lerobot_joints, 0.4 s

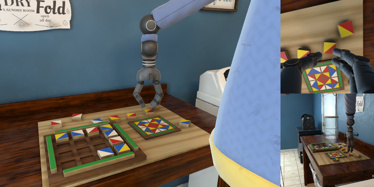R joints 99 43 -125 99 -60 2 -97, 759 -331 971, 0 0 -100, -49 -87 0, 27, tips 0 -26 176, 15 24 178, -15 24 178. Torso joints 896. Base. Camera 76 325 1310, 72 -63 -29, -66 -75 1
{"j1.pos": 98.6, "j2.pos": 43.2, "j3.pos": -125.3, "j4.pos": 98.6, "j5.pos": -60.0, "j6.pos": 2.0, "j7.pos": -97.0, "grip.pos": 18, "thumb_x.pos": 0.0, "thumb_y.pos": -25.6, "thumb_z.pos": 176.4, "index_x.pos": 15.2, "index_y.pos": 24.0, "index_z.pos": 178.0, "middle_x.pos": -15.2, "middle_y.pos": 24.1, "middle_z.pos": 177.9, "t1.pos": 895.5, "forward.pos": 0.0, "left.pos": 0.0, "turn_left.pos": 0.0}

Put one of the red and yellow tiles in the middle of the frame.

{"j1.pos": 98.4, "j2.pos": 43.9, "j3.pos": -125.4, "j4.pos": 97.1, "j5.pos": -59.8, "j6.pos": 2.2, "j7.pos": -98.2, "grip.pos": 18, "thumb_x.pos": 0.0, "thumb_y.pos": -25.3, "thumb_z.pos": 176.5, "index_x.pos": 15.2, "index_y.pos": 23.6, "index_z.pos": 178.1, "middle_x.pos": -15.2, "middle_y.pos": 23.6, "middle_z.pos": 178.0, "t1.pos": 895.5, "forward.pos": 0.0, "left.pos": 0.1, "turn_left.pos": 0.0}
